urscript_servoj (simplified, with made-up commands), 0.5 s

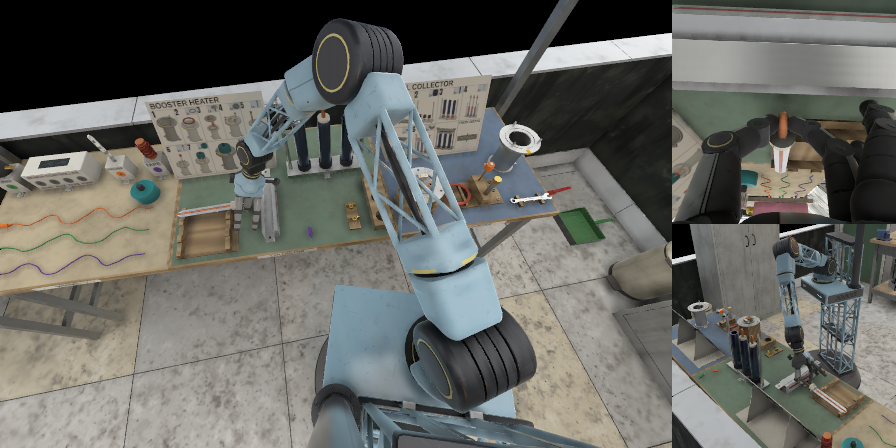R joints -28 60 27 92 -11 22 -145, 522 619 806, -10 34 -93, -96 -27 0, 7, tips 0 -18 175, 30 103 172, 0 13 177, -30 108 170. Torso joints 554. Camera 5 212 1687, 47 6 -88, 12 -99 0
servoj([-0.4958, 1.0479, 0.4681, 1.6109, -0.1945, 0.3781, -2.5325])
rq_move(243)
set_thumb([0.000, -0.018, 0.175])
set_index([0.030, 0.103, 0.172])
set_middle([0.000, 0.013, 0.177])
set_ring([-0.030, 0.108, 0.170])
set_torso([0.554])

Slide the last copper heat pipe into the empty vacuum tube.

servoj([-0.4504, 0.9274, 0.5102, 1.6570, -0.1903, 0.4652, -2.5135])
rq_move(255)
set_thumb([0.000, 0.000, 0.167])
set_index([0.030, 0.095, 0.176])
set_middle([0.000, -0.016, 0.162])
set_ring([-0.030, 0.099, 0.174])
